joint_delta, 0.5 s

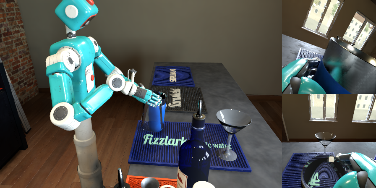R joints 19 47 -9 124 -139 66 -99, 382 -163 238, 38 65 -66, 87 -49 2, 58, tips 9 -5 81, 13 62 82, 2 64 83, -8 63 80, -18 58 72. L joints 26 27 -52 86 39 -2 81, 386 -20 129, 16 -97 -17, -99 -17 0, 63, tips 12 14 79, 15 -72 80, 4 -72 82, -7 -70 80, -19 -67 68. Torso joints 657. Camera 437 -895 595, -12 90 -42, 99 13 -2

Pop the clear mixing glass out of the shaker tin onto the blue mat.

R372455466401409311455485t502547490i500468494m501481498r501490501l500498500 L501499498498501499501498t497457501i499530502m499521500r500516502l500500500
